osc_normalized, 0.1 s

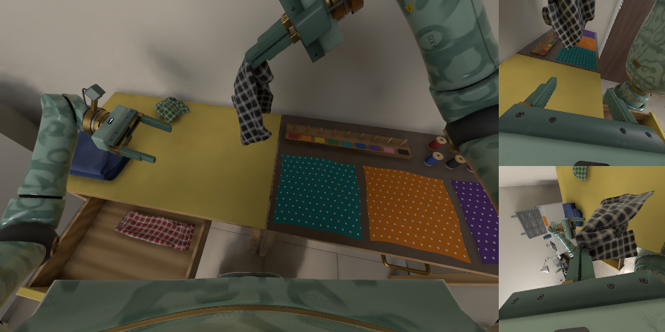R 474 -10 1139, 3 77 -64, -2 -64 -77, 2. L 459 229 936, -16 -93 -35, -99 17 0, 90. Base. Head 0 58. Camera 157 -1 1305, 53 0 -85, 0 -100 0

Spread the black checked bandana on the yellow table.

[0.000, 0.000, 0.000, 0.000, 0.000, 0.000, 1.00, 0.000, 0.000, 0.000, 0.000, 0.000, 0.000, -0.64, 0.000, 0.000, -0.002, 0.000, 0.000]
